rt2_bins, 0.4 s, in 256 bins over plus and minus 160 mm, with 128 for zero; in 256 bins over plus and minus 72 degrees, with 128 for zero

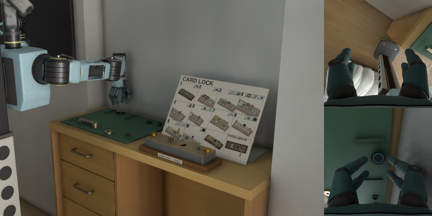R 597 -84 72, -1 0 -100, 99 -12 -1, 43, tips 19 -30 131, 19 30 131, -19 29 131, -19 -30 131. L 299 303 256, 0 0 -100, 39 -92 0, 112, tips 19 66 131, 19 -66 131, -19 -66 131, -19 66 131. Base. Camera -931 -1423 613, 79 55 -27, 58 -82 0

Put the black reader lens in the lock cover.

0 128 128 125 128 128 128 157 128 128 128 128 128 128 128 128 128 128 128 128 128 128 128 128 128 128 0 128 128 128 128 128 128 128 128 128 128 128 128 128 128 128
